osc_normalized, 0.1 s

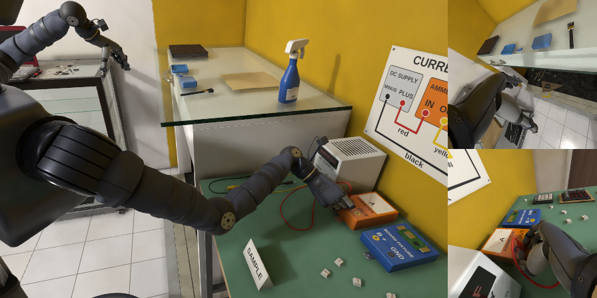R 569 -681 51, 49 -59 -64, -76 -65 1, 9, tips 18 30 106, 18 64 107, 7 44 72, -10 41 62, -22 40 56. L 538 206 339, 0 0 -100, -100 0 0, 96, tips 15 12 123, 21 -106 124, 4 -106 125, -13 -107 122, -28 -104 102. Camera -150 -615 599, 76 39 -52, 47 -88 2

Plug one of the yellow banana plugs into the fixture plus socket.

[-0.014, 0.020, 0.029, 0.000, 0.000, 0.000, 0.76, 0.000, 0.000, 0.000, 0.000, 0.000, 0.000, 0.000, 0.000, 0.000, 0.000, 0.000, 0.000, 0.000, 0.001, 0.011, 0.000, 0.000, 0.000, 0.000, 0.000, 0.000, -1.00, 0.000, 0.000, 0.000, 0.000, 0.000, 0.000, 0.000, 0.000, 0.000, 0.000, 0.000, 0.000, 0.000, 0.000, 0.000]
